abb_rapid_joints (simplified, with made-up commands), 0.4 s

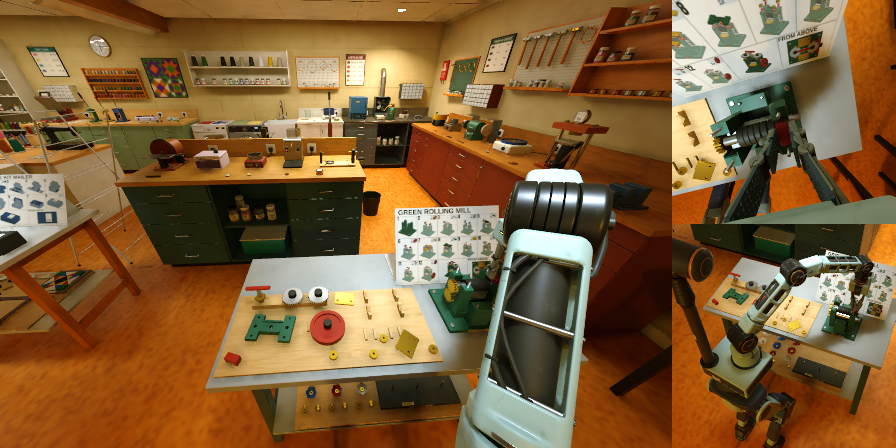R joints 22 44 -16 65 12 72 -46, 562 -313 178, 0 -1 -100, 15 -99 1, 20. Torso joints 341. Base. Camera 9 143 679, 84 8 -54, 9 -100 0
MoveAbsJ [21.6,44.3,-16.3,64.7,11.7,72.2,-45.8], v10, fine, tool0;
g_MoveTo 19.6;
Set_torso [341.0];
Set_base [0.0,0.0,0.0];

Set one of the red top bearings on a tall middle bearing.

MoveAbsJ [21.6,44.9,-16.1,65.8,11.9,70.4,-45.9], v40, fine, tool0;
g_MoveTo 10.8;
Set_base [-0.2,0.0,0.0];
